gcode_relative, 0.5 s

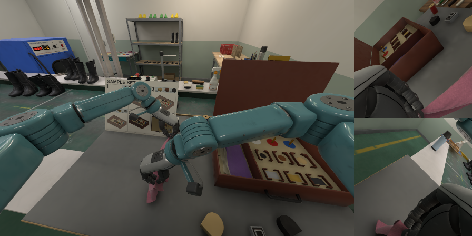R 338 63 109, 0 0 -100, 14 99 0, 1, tips 15 41 123, 21 57 124, 4 57 125. L 534 34 110, 0 0 -100, 11 99 0, 0, tips 16 -43 122, 21 -56 125, 4 -54 123. Base. Head 0 37. Camera 161 0 489, 80 0 -60, 0 -100 0

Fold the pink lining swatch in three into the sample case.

T1 G91 G1 X-5.1 Y-36.6 Z-18.5 A0.0 B0.0 C0.0 S0.0
T2 G91 G1 X-4.8 Y-37.2 Z-19.3
